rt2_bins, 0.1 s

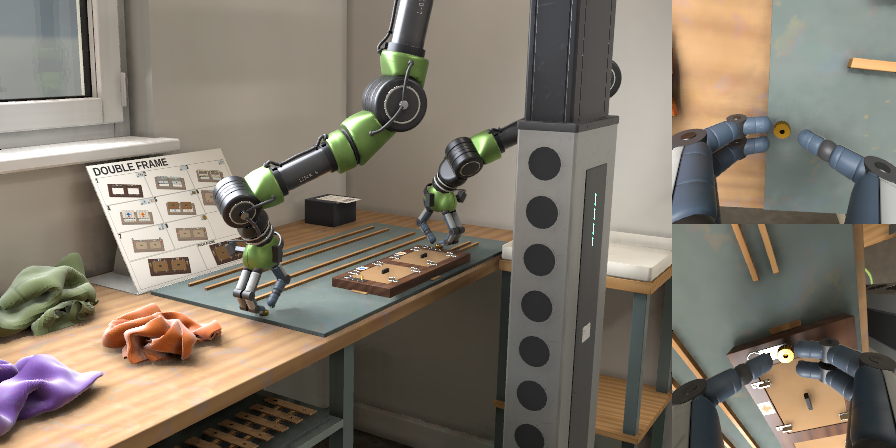R 252 -167 43, 0 0 -100, -98 22 0, 21, tips 0 -20 129, 12 18 130, -12 19 130. L 312 426 19, 0 0 -100, 0 -100 0, 26, tips 0 22 130, 12 -20 131, -12 -21 131. Base. Camera -673 1575 508, 57 -80 -21, -82 -58 0

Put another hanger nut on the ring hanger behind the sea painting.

0 128 128 128 128 128 128 211 128 128 128 128 128 128 128 128 128 128 128 127 128 128 128 203 128 128 128 128 128 128 128 128 128 128 128 128
